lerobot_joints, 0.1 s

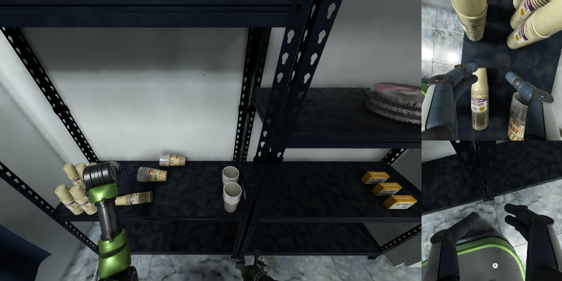R joints -3 -41 126 40 -53 76, 332 -172 432, 52 -12 -84, -18 -98 3, 44, tips 0 -31 145, 12 30 146, -12 31 146. L joints 20 16 120 -3 -84 156, 554 444 671, 11 36 -93, 99 6 14, 49, tips 0 34 146, 12 -32 147, -12 -32 146. Torso joints 258. Base. Head 0 38. Camera 118 0 1277, 79 0 -62, 0 -100 0
{"right_j1.pos": -3.0, "right_j2.pos": -40.6, "right_j3.pos": 125.5, "right_j4.pos": 39.7, "right_j5.pos": -52.9, "right_j6.pos": 75.7, "right_grip.pos": 35, "right_thumb_x.pos": 0.0, "right_thumb_y.pos": -31.1, "right_thumb_z.pos": 145.2, "right_index_x.pos": 11.5, "right_index_y.pos": 29.9, "right_index_z.pos": 146.4, "right_middle_x.pos": -11.5, "right_middle_y.pos": 30.5, "right_middle_z.pos": 146.5, "left_j1.pos": 20.0, "left_j2.pos": 15.6, "left_j3.pos": 120.3, "left_j4.pos": -3.1, "left_j5.pos": -84.1, "left_j6.pos": 156.1, "left_grip.pos": 39, "left_thumb_x.pos": 0.0, "left_thumb_y.pos": 33.7, "left_thumb_z.pos": 145.8, "left_index_x.pos": 11.5, "left_index_y.pos": -32.0, "left_index_z.pos": 146.5, "left_middle_x.pos": -11.5, "left_middle_y.pos": -32.1, "left_middle_z.pos": 146.5, "t1.pos": 258.1, "forward.pos": 0.0, "left.pos": 0.0, "turn_left.pos": 0.0, "pan.pos": 0.0, "tilt.pos": 38.0}

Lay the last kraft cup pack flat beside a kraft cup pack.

{"right_j1.pos": -3.0, "right_j2.pos": -40.6, "right_j3.pos": 125.5, "right_j4.pos": 39.7, "right_j5.pos": -52.9, "right_j6.pos": 75.8, "right_grip.pos": 35, "right_thumb_x.pos": 0.0, "right_thumb_y.pos": -31.3, "right_thumb_z.pos": 145.2, "right_index_x.pos": 11.5, "right_index_y.pos": 29.2, "right_index_z.pos": 146.4, "right_middle_x.pos": -11.5, "right_middle_y.pos": 30.7, "right_middle_z.pos": 146.4, "left_j1.pos": 24.7, "left_j2.pos": 16.0, "left_j3.pos": 120.1, "left_j4.pos": 6.6, "left_j5.pos": -88.8, "left_j6.pos": 162.0, "left_grip.pos": 39, "left_thumb_x.pos": 0.0, "left_thumb_y.pos": 33.9, "left_thumb_z.pos": 145.8, "left_index_x.pos": 11.5, "left_index_y.pos": -31.5, "left_index_z.pos": 146.5, "left_middle_x.pos": -11.5, "left_middle_y.pos": -31.5, "left_middle_z.pos": 146.5, "t1.pos": 258.1, "forward.pos": 0.0, "left.pos": 0.0, "turn_left.pos": 0.0, "pan.pos": -0.1, "tilt.pos": 38.0}
